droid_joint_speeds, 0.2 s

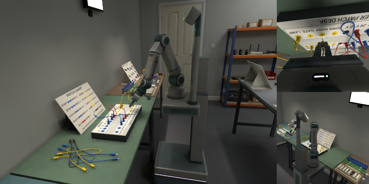R joints -50 22 2 133 -90 28 136, 411 284 103, 58 1 -81, 0 100 1, 11. Torso joints 521. Base. Camera 36 1477 639, 24 -92 -32, -97 -23 -5

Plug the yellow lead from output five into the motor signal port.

[-0.01, 0.08, -0.01, 0.00, -0.13, 0.02, 0.16, 1.00, 0.000, 0.000, 0.000, 0.00]
